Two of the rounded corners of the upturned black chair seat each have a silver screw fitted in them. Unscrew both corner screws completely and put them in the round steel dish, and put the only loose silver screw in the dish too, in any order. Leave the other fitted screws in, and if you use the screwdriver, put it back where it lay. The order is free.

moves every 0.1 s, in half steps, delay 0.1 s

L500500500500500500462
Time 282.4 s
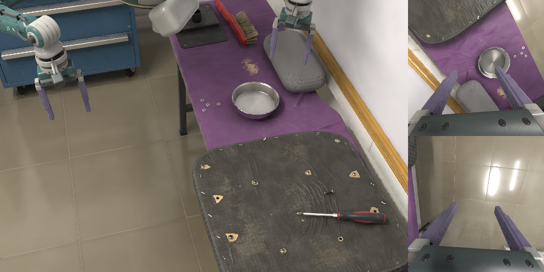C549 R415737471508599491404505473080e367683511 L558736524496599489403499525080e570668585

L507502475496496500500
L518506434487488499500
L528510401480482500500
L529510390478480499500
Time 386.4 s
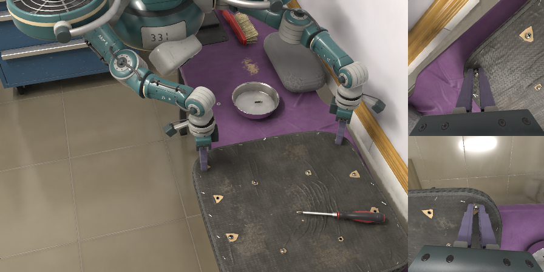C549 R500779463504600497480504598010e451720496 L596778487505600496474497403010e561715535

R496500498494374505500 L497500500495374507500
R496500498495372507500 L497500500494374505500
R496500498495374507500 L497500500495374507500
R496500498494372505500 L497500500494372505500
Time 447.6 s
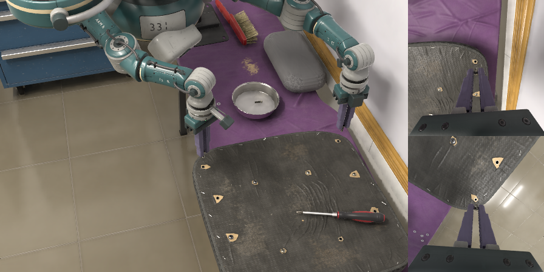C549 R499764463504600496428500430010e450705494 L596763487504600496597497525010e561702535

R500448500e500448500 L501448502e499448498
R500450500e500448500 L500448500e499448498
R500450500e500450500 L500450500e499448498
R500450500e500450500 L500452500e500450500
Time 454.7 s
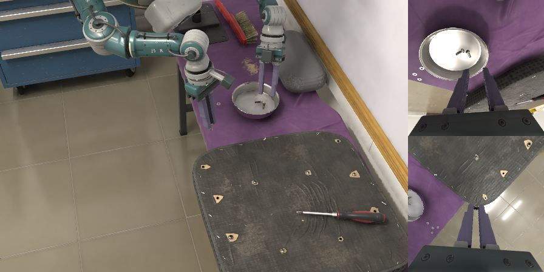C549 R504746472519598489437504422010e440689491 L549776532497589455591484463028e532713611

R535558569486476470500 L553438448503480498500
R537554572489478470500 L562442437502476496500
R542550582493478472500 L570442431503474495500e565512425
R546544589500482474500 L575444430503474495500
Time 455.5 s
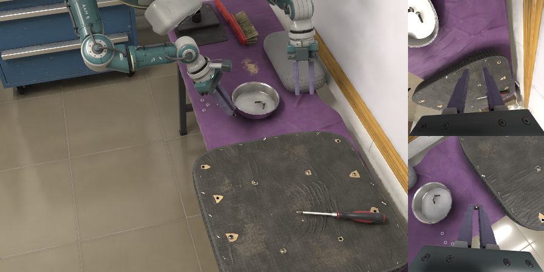C549 R520765504555583492462516409010e433710499 L572753509515591461598480491028e551718586

R550536604508486478500
R546538599509488480500
R541542590508490481500
R533548571506492485500
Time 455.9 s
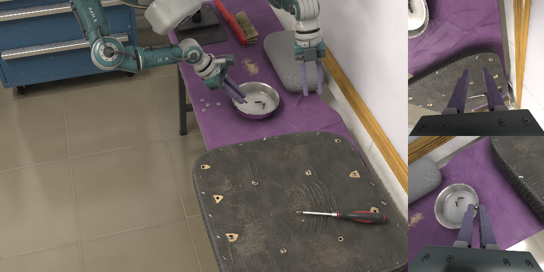C549 R530772523566575502473526407010e436717508 L576751506518591462598479495028e554716579

R525552554504494489500
R516554536
R510550522
R506542511
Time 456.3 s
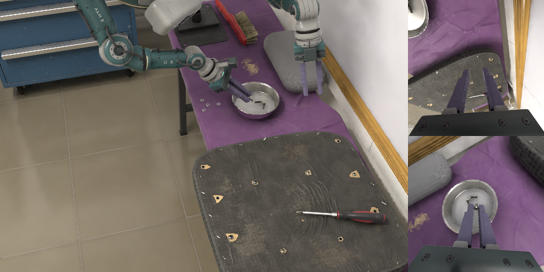C549 R535781533571570506478530407010e440722517 L576751506518591462598479495028e554716579

R502534503
R500526500
R500520500
R500510500
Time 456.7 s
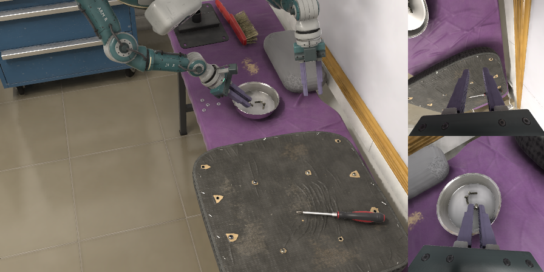C549 R535787534571570506478530407010e442723521 L576751506518591462598479495028e554716579

hold
hold
R499500498500500500516
hold
hold
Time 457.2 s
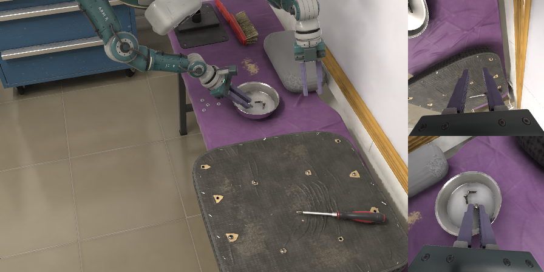C549 R535789534571571506478530407010e443723522 L576751506518591462598479495028e554716579

hold
hold
hold
hold
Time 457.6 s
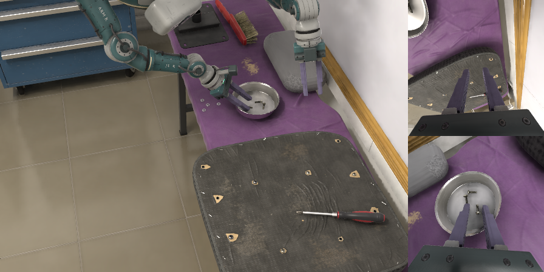C549 R535788534571571506478530407026e443723522 L576751506518591462598479495028e554716579

hold
R497472493 L500500500500500500540
R493444485 L500500500500500500540
R487428474500502503500 L499500498500500500540
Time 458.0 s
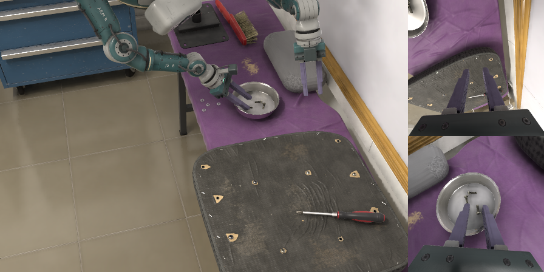C549 R535785533571570506478530407026e442723521 L576751506518591462598479495028e554716579

R483434465498502504540 L500500500500500500540
R476444450496504508540 L500500500500500500540
R468454434496508511540 L500500500500500500538
R461464419494510515540
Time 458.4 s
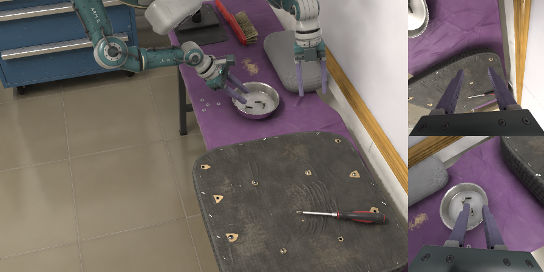C549 R531773525568573503475527407026e437720511 L576751506518591462598479495056e554716579

R456470410492510519540e477470455
R454474404491510520540e479466458
R453474402492512519540
R453474402492512519536
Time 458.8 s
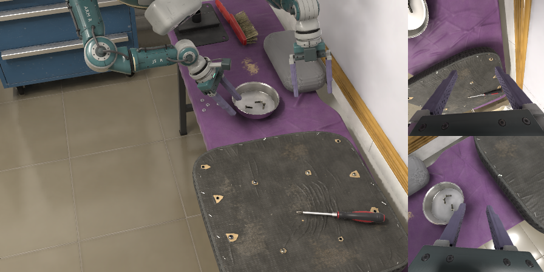C549 R522767508559581495466519408048e433714502 L576751506518591462598479495080e554717579

R451474403492512519500
R452474405491512520500
R456476410491512517500
R471484438494508512500
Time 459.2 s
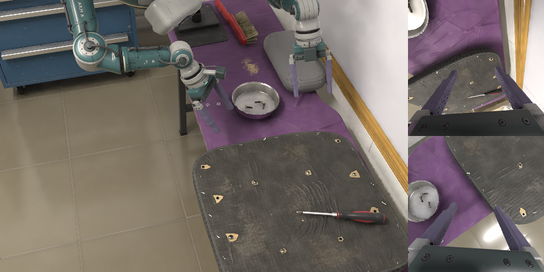C549 R513762490548587487457510410080e429706495 L576751506518591462598479495080e554716579

R488492472
hold
hold
R500500500
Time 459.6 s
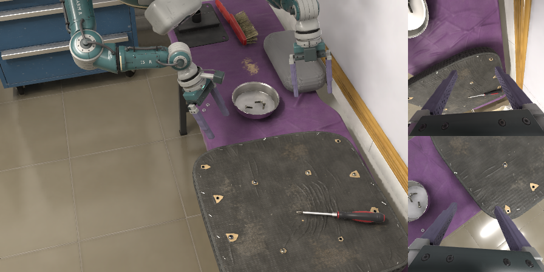C549 R510761484544588484454507411080e428703493 L576751506518591462598479495080e554716579

hold
hold
hold
hold
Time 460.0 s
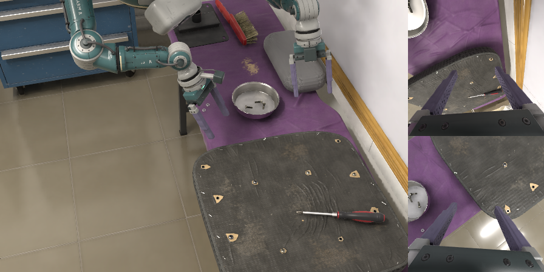C549 R510761484544588484454507411080e428703493 L576751506518591462598479495080e554716579

hold
hold
hold
hold
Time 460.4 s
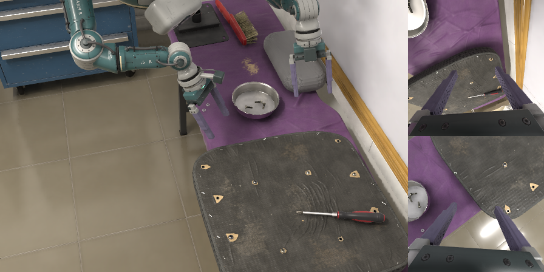C549 R510761484544588484454507411080e428703493 L576751506518591462598479495080e554716579

done
